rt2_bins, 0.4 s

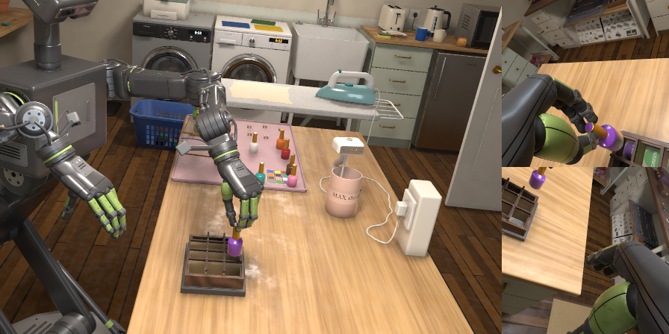R 387 -313 1057, 0 0 -100, 99 15 0, 96, tips 15 -12 123, 21 106 124, 4 106 125, -13 107 122, -28 104 102. L 608 -102 1017, 6 -3 -100, -92 38 -7, 6, tips 15 -36 124, 24 -60 126, 6 -56 124, -10 -43 56, -22 -41 51. Base. Camera 969 -1081 1626, -30 86 -41, 92 38 11

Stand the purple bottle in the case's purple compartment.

0 128 128 128 128 128 128 0 128 128 128 128 128 128 128 128 128 128 128 128 128 128 128 129 132 99 132 131 128 255 128 124 127 127 130 127 128 129 128 128 128 129 128 128 128 128 128 128
